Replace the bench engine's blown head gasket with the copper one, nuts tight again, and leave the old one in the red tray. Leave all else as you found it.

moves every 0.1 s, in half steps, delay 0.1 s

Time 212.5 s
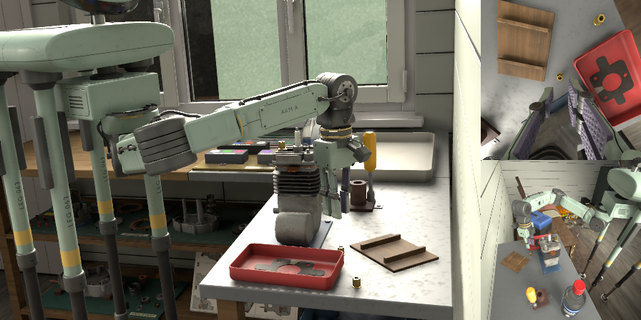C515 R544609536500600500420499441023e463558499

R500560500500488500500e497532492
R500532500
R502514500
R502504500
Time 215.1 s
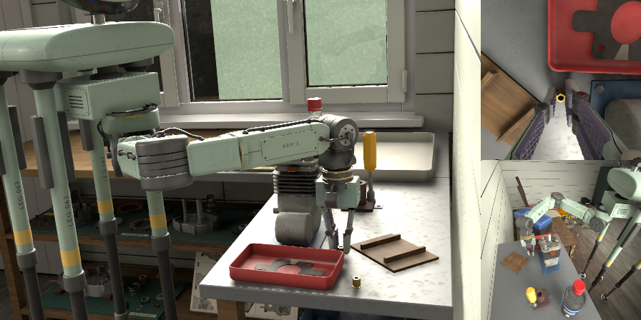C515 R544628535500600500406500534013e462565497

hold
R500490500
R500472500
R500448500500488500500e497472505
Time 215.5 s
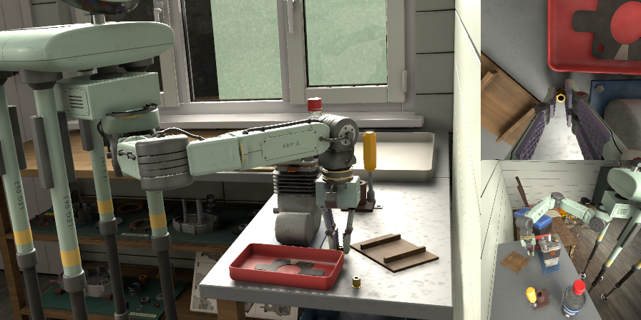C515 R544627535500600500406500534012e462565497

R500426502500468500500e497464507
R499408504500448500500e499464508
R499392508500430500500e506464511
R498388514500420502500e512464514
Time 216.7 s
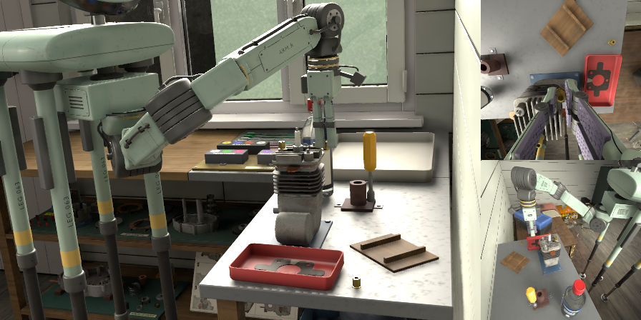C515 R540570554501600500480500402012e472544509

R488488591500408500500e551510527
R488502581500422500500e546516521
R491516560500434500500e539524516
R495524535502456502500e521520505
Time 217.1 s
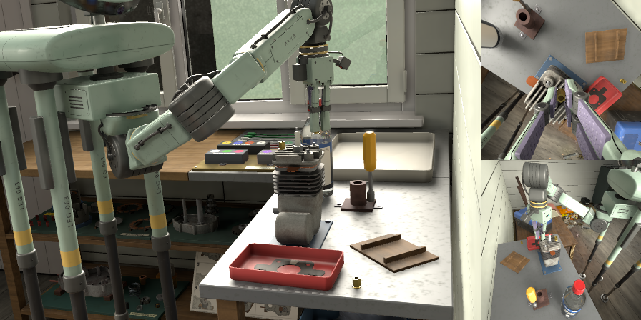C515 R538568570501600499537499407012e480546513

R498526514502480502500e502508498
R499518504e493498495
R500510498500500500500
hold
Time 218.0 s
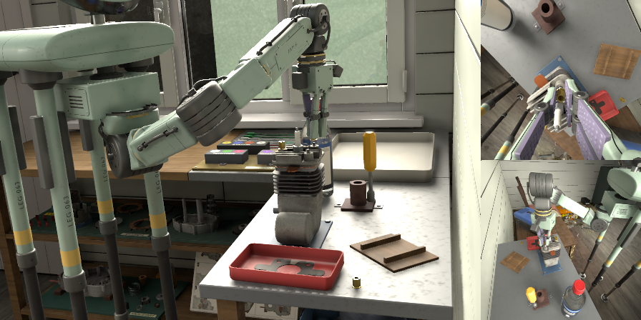C515 R537573575500600500555500417012e482548513

R500510500
R500508500
R500508500
R500506500500524500500
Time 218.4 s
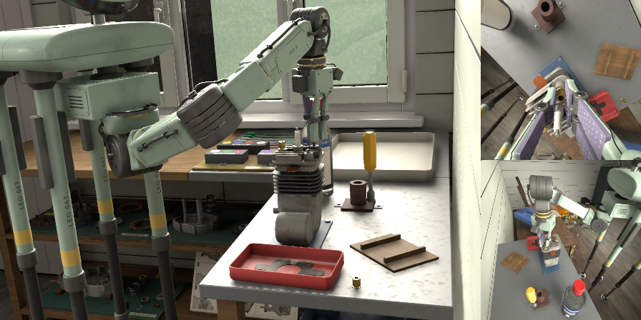C515 R537575575500600500555500417013e482549513

R502504498500568500500e480474499
R501504496500602500500
R499504496500616500500e468452503
R499504496500616500500
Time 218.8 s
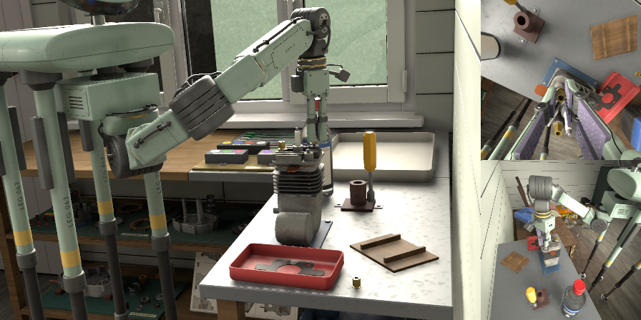C515 R538575574500600500508500400012e479545513

R499504496500618500500
R497504496500618500500e484480504
R497504496500616500500e496498499
R498504498500616502500e500502498
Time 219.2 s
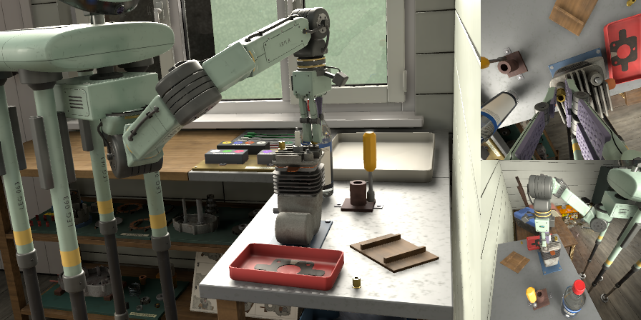C515 R537575573501600500431501427012e474538513

R498504498500618502500e498498498
R496504499500616500500e498502498
R496504501500616500500e494496501
R498504500500600500500e500502500
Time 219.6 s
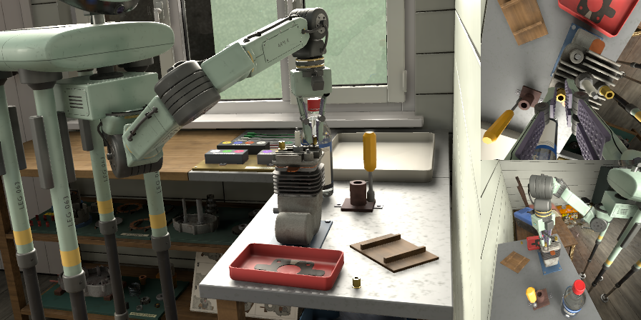C515 R536575573501600500400501503012e473538513

R498504500500570500500
R500504500500548502500
R500504500500540502500e500500500
R500504500500540500500e508512497
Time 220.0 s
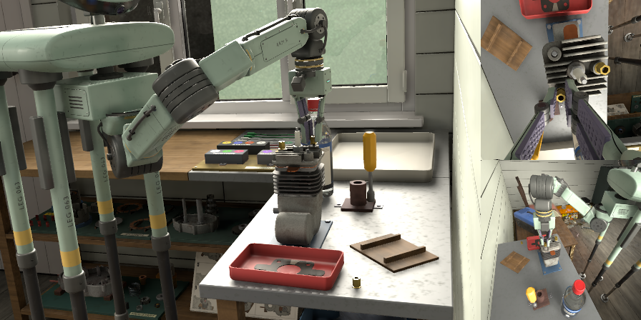C515 R536575573500600500413500549012e472537513

R500504500500538500500e510514496
R500504502500556500500
R498504502500586500500e496494501
R498504502500608500500e504506499
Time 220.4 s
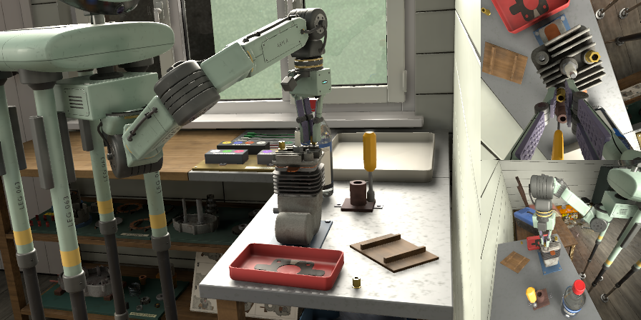C515 R536575573500600500436500577012e473538513

R499504504500616500500e502502500
R501504504500616500500e502500502
R501504504500616500500e506506499
R503504504500616500500e502500502
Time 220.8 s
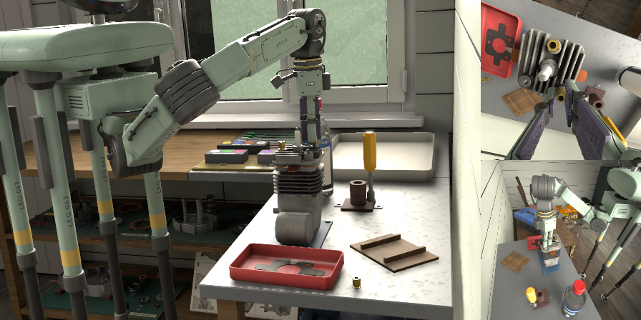C515 R535575574500600500513500599012e473537513

R503504504502616500500e500498502
R502504502502616500500e506508499
R504504501500618500500e504502501
R504504501500616500500e504502501
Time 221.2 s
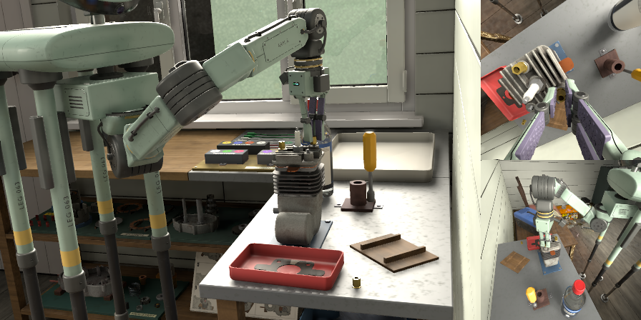C515 R536575575500600500582500557012e474538513

R504504501500614500500
R504504499500614500500e496492503
R504504499500618500500
R504504497500594500500
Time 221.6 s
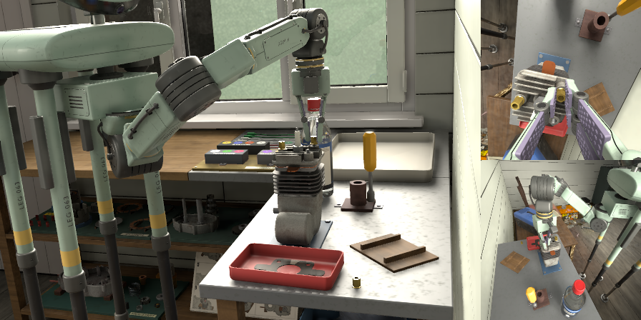C515 R537575575500600500598500479012e474536514

R502504500500550500500
hold
hold
R498504500500460500510
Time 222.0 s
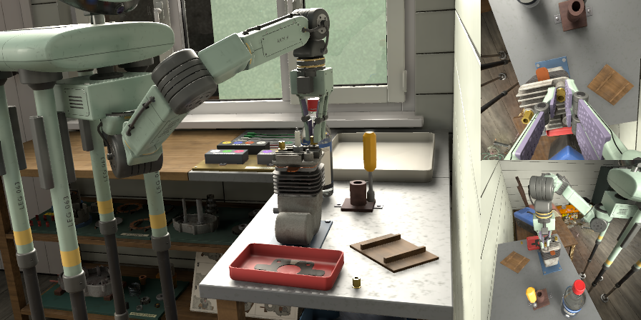C515 R537575575500600500586500449012e472533515

R496504501500420500507
R496504501500396500500
R498500500500390500500
R496500501500382500500e527548492
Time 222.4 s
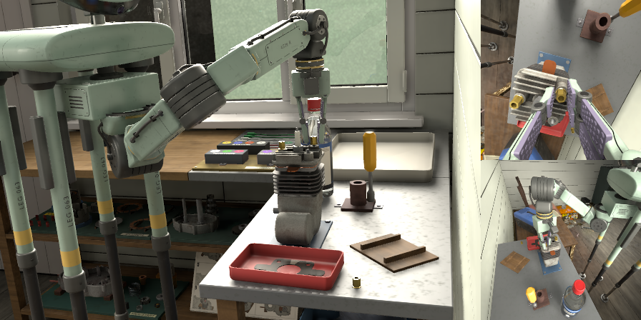C515 R536576575500600500600500503020e476539513

R498500498500382500500e514526496
R497500496500384500500e506512497
R497498496500386500500e498500498
R497500496500386500500e498500498
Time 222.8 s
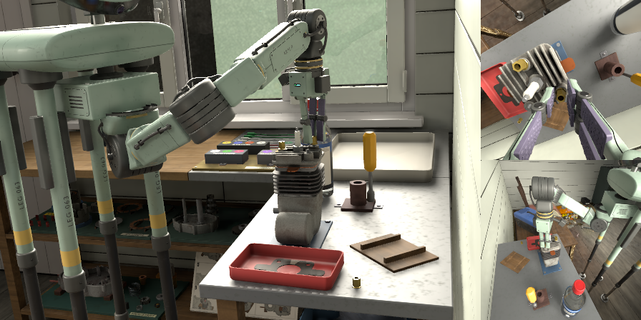C515 R536576575500600500564500577020e479546512

R499500496498384500500e498500498
R499500496500386500500e498498500
R502500498500384500500e500502500
R502500498500382500500e498498500
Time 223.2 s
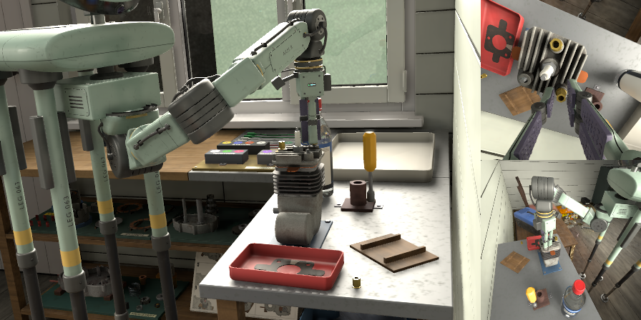C515 R536576574500600500487500599020e479546511

R502500498500384500500e500500500
R501500496500384500500e500498500
R504500497500384500500e500498500
R504500499500384498500e502502502
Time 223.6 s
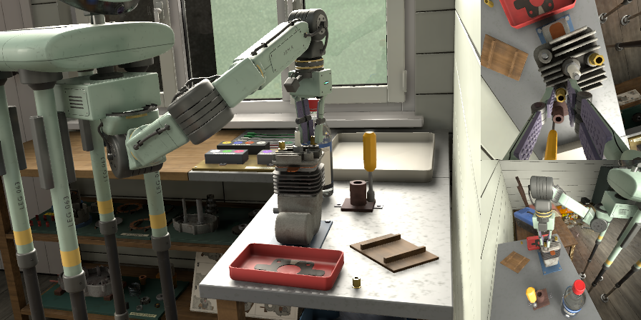C515 R536576573500600500418500557020e478546511

R504500499500384498500e500498502
R502500500500382500500e502500502
R502500500498384500500e502498502
R502500502500384500500e500496502
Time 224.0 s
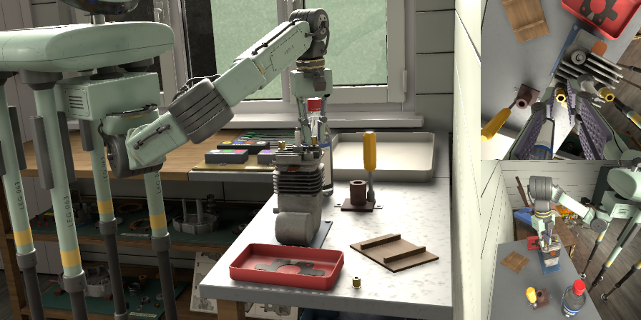C515 R537576573500600500403500477020e479546511

R505500503500384500500e502500502
R503500504500384500500e500496502
R503500504500384500500e506506501
R500498502500384500500e502500502
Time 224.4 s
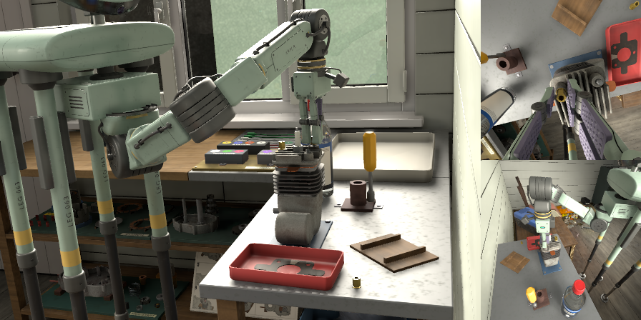C515 R537576574500600500451500413020e479546512

R500500502500392500500e506508501
R500500502500432498500
R500500502500472500500
R500500500
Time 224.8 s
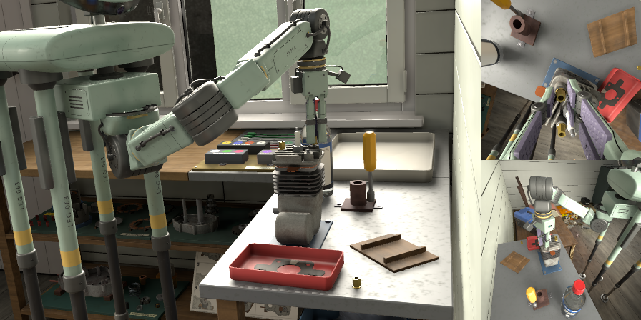C515 R537575574501600500511500401020e480548512

R500500500500500500500
R500500500500506500489
R500500498500536500500e490484500
R500500498500570500500
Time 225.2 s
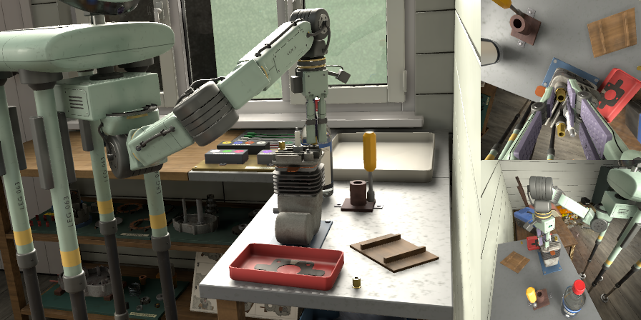C515 R537575574500600500502500400016e480547512

R499500496500596500500e472460502
R499500496500608500500
R497500496500614500500
R498500498500616500500e482476503
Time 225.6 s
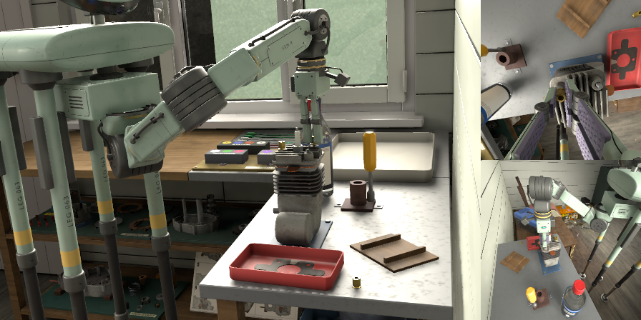C515 R537576574500600500442500419012e476541513

R498500498500616500500e496496499
R498500498500616500500e498500498
R496500501500614500500e496498499
R496500501500612500500e496496501
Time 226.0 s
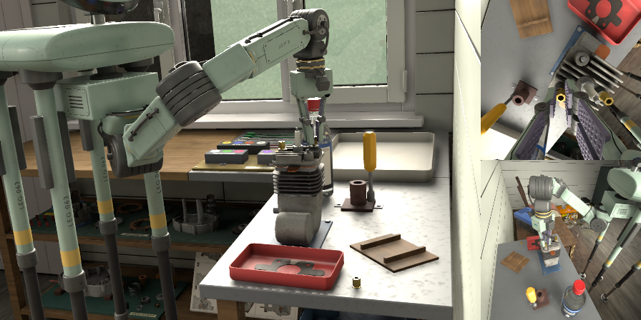C515 R537576573500600500401500489012e474538513

R498500500500584500500e502504498
R498500500500556500500
R500500500500542500500
R500500500500538500500e500502500
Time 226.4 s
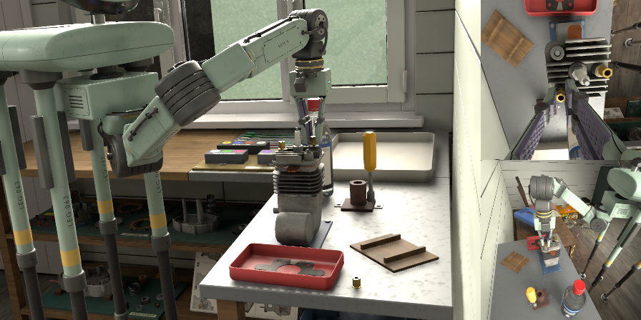C515 R536576573500600500410500543012e473538512

R500500500500538500500e508514497
R500500500500542500500
R498500502500570500500e498496500
R498500502500598500500e494490503
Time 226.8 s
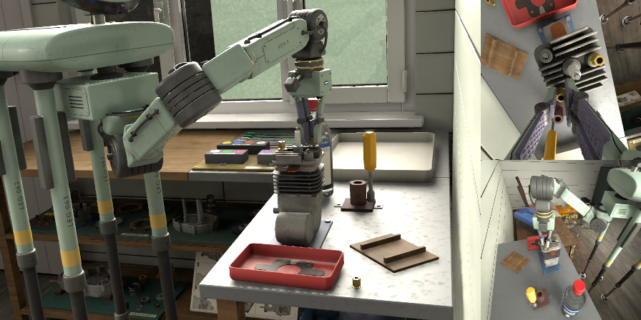C515 R536576573500600500427500569012e474538512

R498500502500610500500e500498502
R501500504500616500500e504504499
R501500504500614500500e500498502
R501500504500616500500e502500502
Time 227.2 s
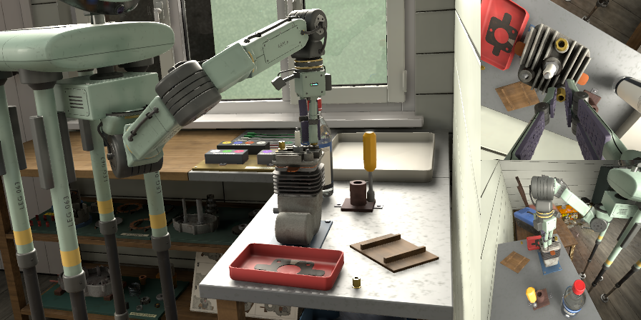C515 R536576574500600500498500600012e474538513

R503500504500616500500e504506499
R502500502500614500500e500498500
R502500502500618498500e500500500
R504500501500618498500e504506499
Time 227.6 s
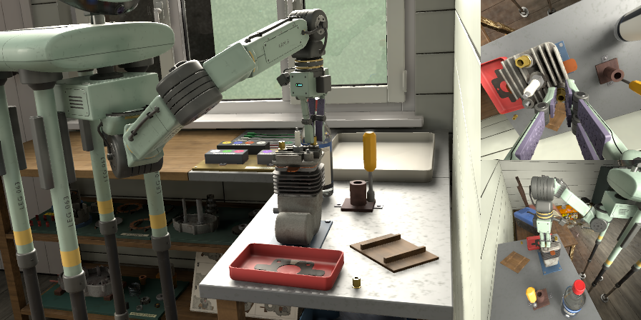C515 R536576575500600500579500561012e474537513

R504500501500616500500e502500502
R504500501502616500500e498492502
R504500499500616498500e492486503
R504500499500608500500
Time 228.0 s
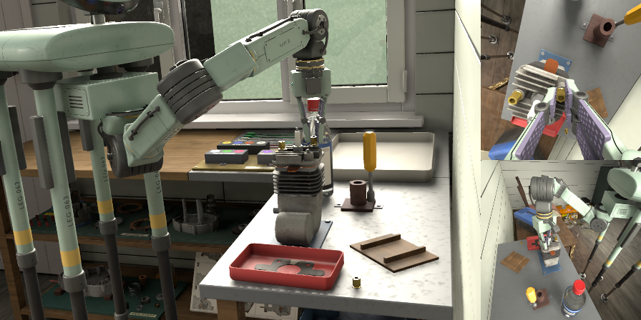C515 R537576575500600500600500492012e474537513

R502500500500568500500
R502500500500526500500
hold
R500500500
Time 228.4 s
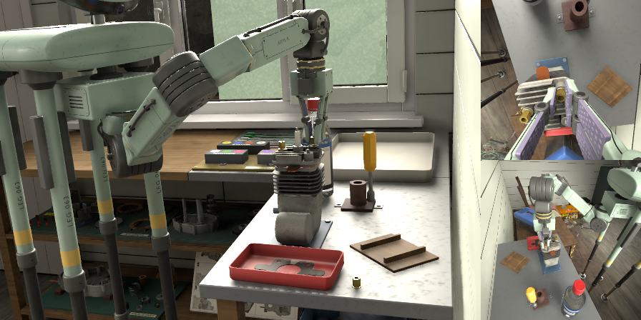C515 R537576575500600500588500453012e472534515

R500500500500494498510
R500500500500466500507
R498500500500432500500
R496500501500404500500e522542488
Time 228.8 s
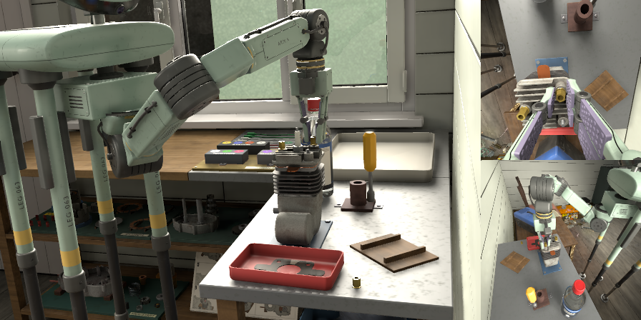C515 R537576575500600500595500468020e473535514

R496500501500390500500
R496500501500386500500
R498502498500386500500e516528496
R498500498498384500500e506510499
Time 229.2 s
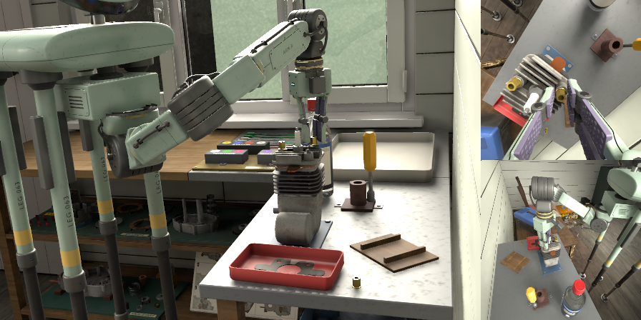C515 R536576575500600501590499544020e478545512

R498498498498386500500e496496499
R498500498500382500500e500504498
R499500496500386500500e498500498
R499500496500384500500e496498499
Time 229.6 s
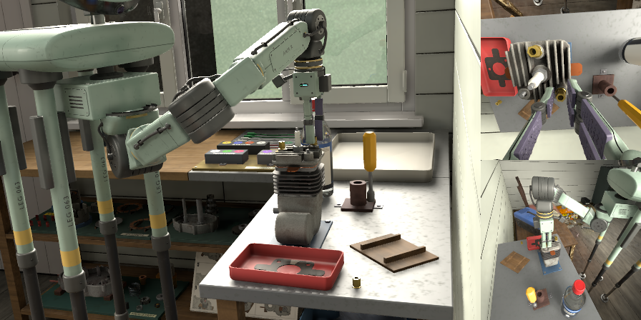C515 R536576574500600500518500598020e479546511

R499500496500384500500e500500500
R502500498500384500500e498498500
R504500497500386500500e500500500
R502500498498386500500e500498500
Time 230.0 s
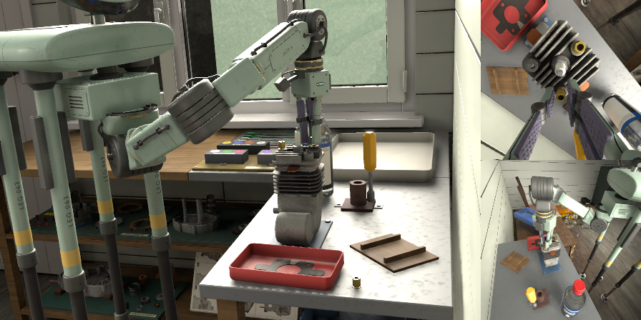C515 R536576573500600500439500579020e478546511

R502500498500384500500e500498500
R502500500500386500500e502502500
R504500499500384500500e500498502
R504500499500384498500e502500502
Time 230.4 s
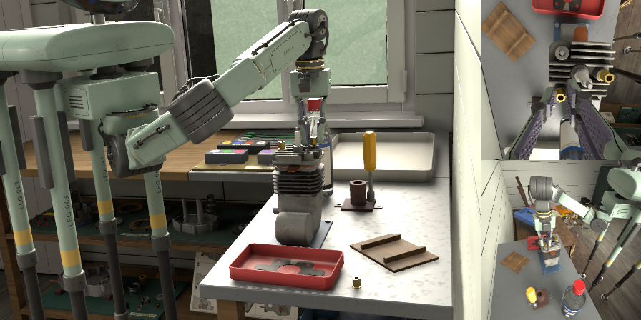C515 R536576573500600500402500519020e479546511

R504498499500384498500e500498502
R502500502500386500500e500496502
R502500502500386500500e505502503
R502500502500386500500e504502501
